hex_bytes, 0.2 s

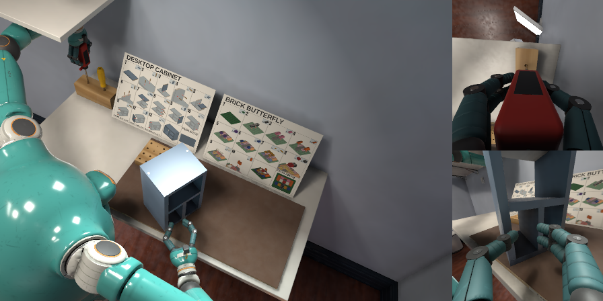R -8 1178 517, -24 1 97, 97 -1 24, 30, tips 0 -24 145, 12 23 146, -12 23 146. L -467 1076 1203, 0 100 0, 40 0 92, 35, tips 0 25 144, 12 -27 146, -12 -27 146. Base. Camera 1284, 11 80 58, 99 -13 0

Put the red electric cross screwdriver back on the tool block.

800800800800800800C3E8008008008008008008008008007FF8038D8800800800D6D800800800800800800800800800800800800
